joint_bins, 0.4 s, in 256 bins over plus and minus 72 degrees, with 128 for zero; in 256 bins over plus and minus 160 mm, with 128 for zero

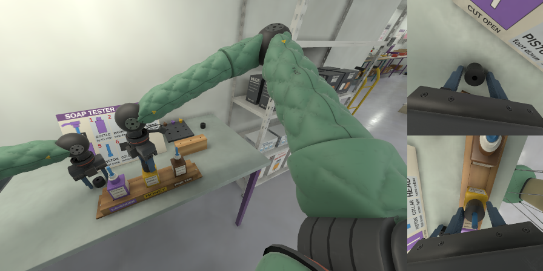R joints 118 29 -114 126 -76 68 155, 567 -4 139, 0 0 -100, -91 -41 0, 50. L joints 94 51 -104 116 -93 79 85, 685 215 21, 0 0 -100, 34 -94 0, 54. Torso joints 625. Base. Camera 143 -36 541, 73 -36 -58, -44 -90 1

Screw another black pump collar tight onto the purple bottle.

128 128 128 128 128 128 128 116 128 128 128 128 128 128 128 78 128 128 128 128
